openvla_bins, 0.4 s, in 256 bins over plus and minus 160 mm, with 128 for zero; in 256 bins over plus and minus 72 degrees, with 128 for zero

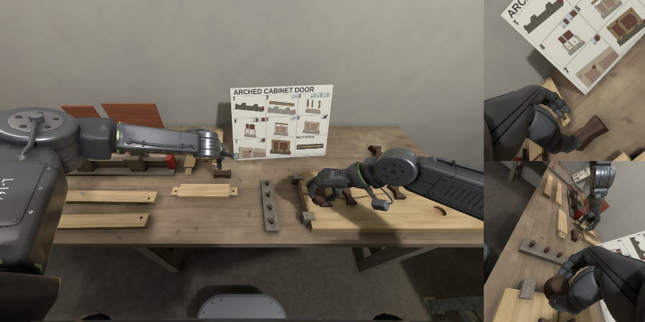R 232 105 518, 0 67 75, -90 -33 29, 29, tips 13 17 104, 20 59 105, 5 59 106, -9 35 48, -18 35 43. L -80 4 660, 0 67 74, -3 74 -67, 37, tips 13 -14 105, 20 -64 106, 5 -64 105, -8 -34 55, -18 -33 50. Base. Head 0 48. Camera 584, 0 -67 -74

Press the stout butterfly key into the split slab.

189 125 130 128 131 133 46 127 128 128 128 128 128 128 128 128 128 128 128 128 128 128 128 128 128 128 128 128 118 128 128 128 128 128 128 128 128 128 128 128 128 128 128 128 128 128 128 128 128
